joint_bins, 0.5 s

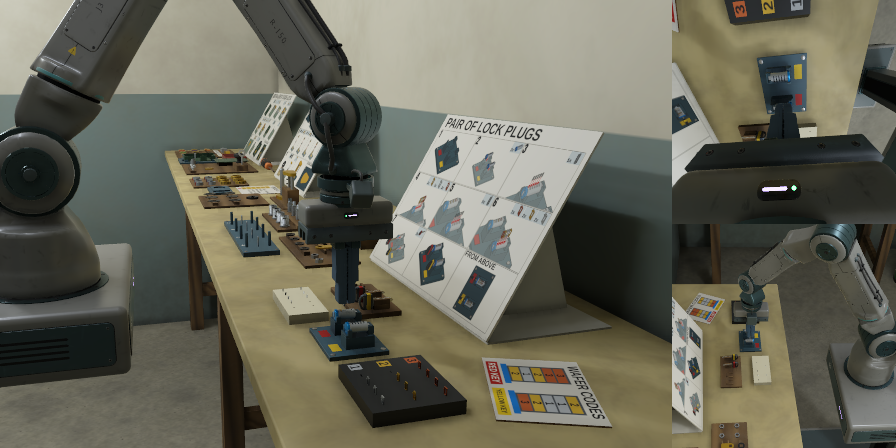R joints -4 26 -33 122 24 38 43, 439 -168 61, 1 1 -100, -100 -1 -1, 0. Torso joints 503. Camera 205 -948 331, 27 94 -22, 96 -27 0

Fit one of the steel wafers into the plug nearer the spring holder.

130 130 130 129 130 125 126 1 128
